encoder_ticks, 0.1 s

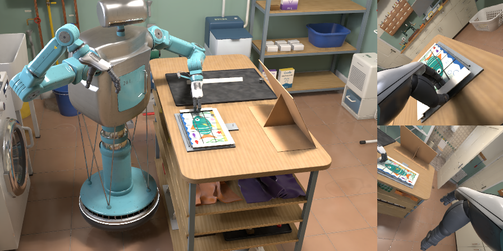R joints -2 92 65 113 110 -100 9, 360 -400 363, 0 0 -100, 92 38 0, 96, tips 15 -12 123, 21 106 124, 4 106 125. L joints 42 59 -46 136 52 -66 18, 411 169 32, 3 0 -100, -70 71 -2, 20, tips 14 -30 124, 24 -65 125, 6 -65 125. Torso joints 240. Base. Camera 1395 -1398 1050, -47 72 -52, 83 56 2
2023,3090,2788,3330,3301,915,2154,96,15,-12,123,21,106,124,4,106,125,2527,2716,1528,3590,2637,1301,2258,20,14,-30,124,24,-65,125,6,-65,125,240,0,0,2048

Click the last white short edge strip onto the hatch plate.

2023,3090,2788,3330,3301,915,2154,96,15,-12,123,21,106,124,4,106,125,2524,2719,1528,3591,2637,1304,2257,5,14,-34,123,24,-63,125,6,-62,124,240,0,0,2048
